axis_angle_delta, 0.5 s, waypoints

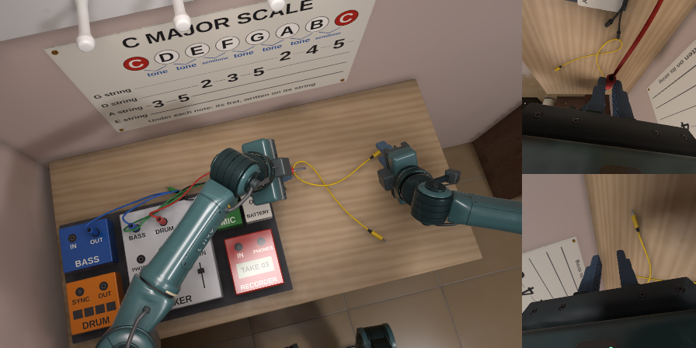R 584 -160 132, 70 1 -71, -71 -13 -70, 26. L 575 67 203, 16 -45 -88, 98 -2 19, 12. Base. Camera 347 155 1039, 27 -5 -96, -23 -97 -1

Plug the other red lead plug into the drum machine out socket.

right position: 0.0 0.0 0.0
left position: 2.5 18.6 4.1; rotation: 0.90 -0.35 -0.24 29.6; gripper: 0.0
